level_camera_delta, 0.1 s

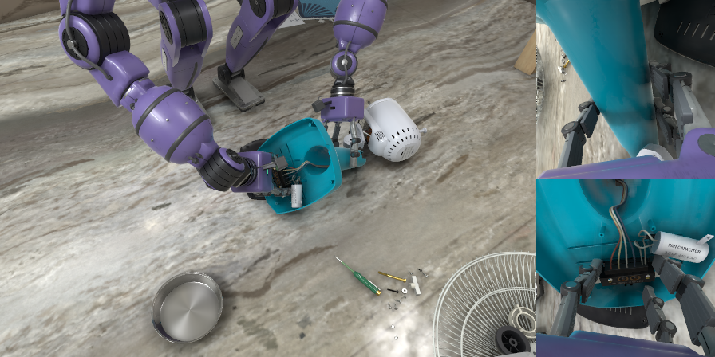R 15 702 578, 46 72 53, 0 59 -81, 67. L 187 708 636, -1 71 -70, -65 53 54, 68. Camera 778, -1 78 63, 100 1 0

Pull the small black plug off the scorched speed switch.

R501500501500500500501 L500501501500500498481
